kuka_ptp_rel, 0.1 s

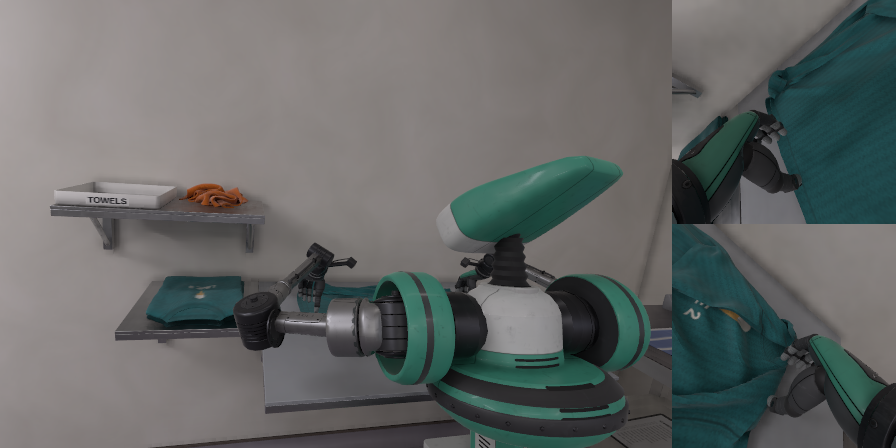R joints 82 56 -60 87 62 -68 27, 660 -311 863, -2 0 -100, 100 3 -2, 60, tips 15 10 124, 21 85 125, 4 86 125, -13 86 122, -28 88 109. L joints 78 58 -57 101 56 -72 38, 621 268 871, 1 0 -100, -100 1 -1, 66, tips 14 -7 125, 21 -87 125, 4 -87 126, -13 -88 122, -28 -90 109. Torso joints 156. Base. Camera -484 488 1354, 95 -23 -19, -22 -97 9

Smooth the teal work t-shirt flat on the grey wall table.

R: PTP_REL {A1 -0.33, A2 -0.50, A3 -0.15, A4 -0.68, A5 -0.17, A6 0.63, A7 -0.50}
R: GRIP(55.5)
R: SET_thumb({thumb_x -0.2, thumb_y 4.0, thumb_z 0.0})
R: SET_index({index_x 0.0, index_y -1.4, index_z 0.0})
R: SET_ring({ring_x 0.0, ring_y -2.5, ring_z 0.0})
R: SET_little({little_x 0.1, little_y -2.9, little_z 0.1})
L: PTP_REL {A1 -0.98, A2 0.28, A3 -0.19, A4 0.39, A5 -0.75, A6 1.01, A7 0.54}
L: GRIP(65.9)
